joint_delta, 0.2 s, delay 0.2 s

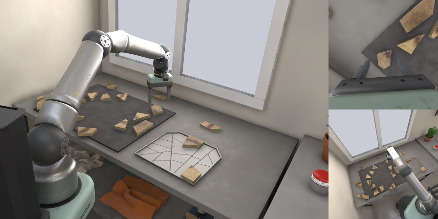R joints -2 53 -34 65 29 70 116, 673 -172 85, 0 0 -100, -54 84 0, 80. Torso joints 532. Base. Camera -553 -440 685, 87 17 -46, 22 -97 6

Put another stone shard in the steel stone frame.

R492537497468516498573500 B500500500
